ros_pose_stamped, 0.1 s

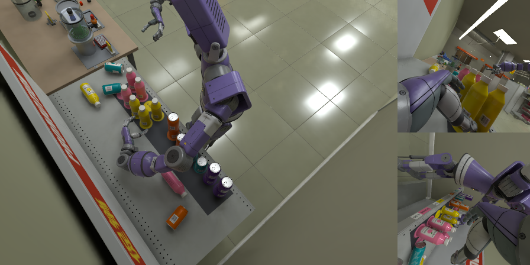R 253 -395 220, 75 56 -36, -60 80 0, 77, tips 15 1 124, 21 93 126, 4 93 126, -12 94 121. L 393 80 86, -70 -62 -35, -57 79 -24, 78, tips 15 0 125, 21 -94 126, 4 -93 126, -13 -93 121. Base. Camera 303 682 1214, -16 -40 -90, -97 23 7
right_pose: {position: {x: 0.2528, y: -0.3947, z: 0.2201}, orientation: {x: -0.259, y: 0.782, z: 0.176, w: 0.539}}
right_gripper: {position: 0.0775}
right_thumb: {thumb_x: 0.0148, thumb_y: 0.0005, thumb_z: 0.1244}
right_index: {index_x: 0.0209, index_y: 0.0929, index_z: 0.1256}
right_middle: {middle_x: 0.0037, middle_y: 0.0931, middle_z: 0.1257}
right_ring: {ring_x: -0.0122, ring_y: 0.0935, ring_z: 0.1212}
left_pose: {position: {x: 0.3933, y: 0.0801, z: 0.0859}, orientation: {x: 0.188, y: -0.800, z: 0.268, w: 0.503}}
left_gripper: {position: 0.0785}
left_thumb: {thumb_x: 0.0154, thumb_y: -0.0001, thumb_z: 0.1248}
left_index: {index_x: 0.0214, index_y: -0.0937, index_z: 0.1256}
left_middle: {middle_x: 0.0037, middle_y: -0.0934, middle_z: 0.1258}
left_ring: {ring_x: -0.0128, ring_y: -0.0933, ring_z: 0.1211}
base: {forward: 0.0000, left: 0.0000, turn_left: 0.000}

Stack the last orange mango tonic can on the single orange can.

right_pose: {position: {x: 0.2529, y: -0.3946, z: 0.2202}, orientation: {x: -0.259, y: 0.782, z: 0.176, w: 0.539}}
right_gripper: {position: 0.0778}
right_thumb: {thumb_x: 0.0144, thumb_y: 0.0002, thumb_z: 0.1243}
right_index: {index_x: 0.0209, index_y: 0.0935, index_z: 0.1255}
right_middle: {middle_x: 0.0038, middle_y: 0.0936, middle_z: 0.1257}
right_ring: {ring_x: -0.0121, ring_y: 0.0939, ring_z: 0.1216}
left_pose: {position: {x: 0.3889, y: 0.0958, z: 0.0862}, orientation: {x: 0.148, y: -0.841, z: 0.272, w: 0.443}}
left_gripper: {position: 0.0788}
left_thumb: {thumb_x: 0.0159, thumb_y: 0.0007, thumb_z: 0.1247}
left_index: {index_x: 0.0213, index_y: -0.0940, index_z: 0.1255}
left_middle: {middle_x: 0.0037, middle_y: -0.0936, middle_z: 0.1259}
left_ring: {ring_x: -0.0127, ring_y: -0.0935, ring_z: 0.1211}
base: {forward: -0.0001, left: 0.0001, turn_left: 0.000}
